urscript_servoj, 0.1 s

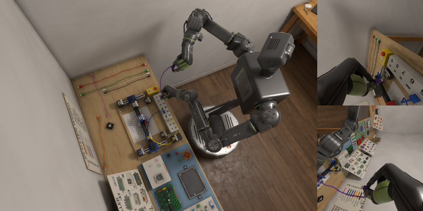R joints 104 41 -59 98 103 -68 -56, 500 -75 489, 74 20 -64, -25 97 1, 1, tips 16 36 125, 16 58 126, 7 45 65, -10 42 58, -21 41 53. L joints 61 14 -68 100 28 -63 -17, 547 -76 152, 70 11 -70, -15 99 1, 0, tips 16 -40 125, 17 -52 126, 7 -43 68, -10 -41 60, -21 -41 55. Torso joints 464. Base. Camera 705 488 1424, -9 -37 -92, -99 17 3
servoj([1.8226, 0.7181, -1.0326, 1.7151, 1.7934, -1.1859, -0.9838]) # right
rq_move(253) # right
set_thumb([0.016, 0.036, 0.125]) # right
set_index([0.016, 0.058, 0.126]) # right
set_middle([0.007, 0.045, 0.065]) # right
set_ring([-0.010, 0.042, 0.058]) # right
set_little([-0.021, 0.041, 0.053]) # right
servoj([1.0618, 0.2442, -1.1954, 1.7399, 0.4830, -1.0964, -0.3025]) # left
rq_move(255) # left
set_thumb([0.016, -0.040, 0.125]) # left
set_index([0.017, -0.052, 0.126]) # left
set_middle([0.007, -0.043, 0.068]) # left
set_ring([-0.010, -0.041, 0.060]) # left
set_little([-0.021, -0.041, 0.055]) # left
set_torso([0.464])
set_base([0.000, 0.000, 0.0000])

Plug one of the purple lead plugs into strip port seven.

servoj([1.7628, 0.7623, -1.0663, 1.8062, 1.7582, -1.1114, -0.9663]) # right
rq_move(255) # right
set_thumb([0.016, 0.044, 0.123]) # right
set_index([0.017, 0.051, 0.124]) # right
set_little([-0.022, 0.041, 0.052]) # right
servoj([0.9904, 0.2185, -1.2193, 1.7084, 0.3517, -1.1103, -0.2113]) # left
set_thumb([0.016, -0.046, 0.123]) # left
set_index([0.018, -0.046, 0.124]) # left
set_little([-0.021, -0.041, 0.054]) # left
set_torso([0.465])
